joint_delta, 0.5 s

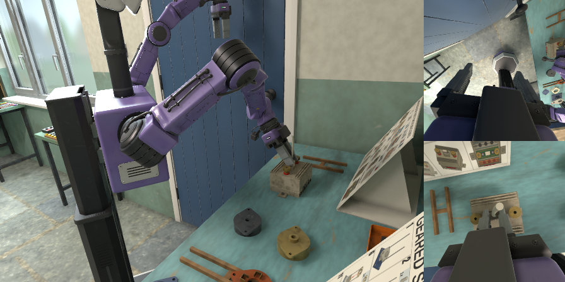R joints 131 16 40 104 -61 -85 152, 541 -188 100, 32 -47 -82, -82 -57 0, 22. L joints 153 6 1 35 67 -163 69, 509 300 503, 0 0 -100, 0 -100 0, 94. Torso joints 670. Base. Camera 25 -925 543, 29 88 -37, 94 -34 -8

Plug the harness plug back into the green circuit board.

R503498501501504499501510 L500500500501498502498500 B500500500
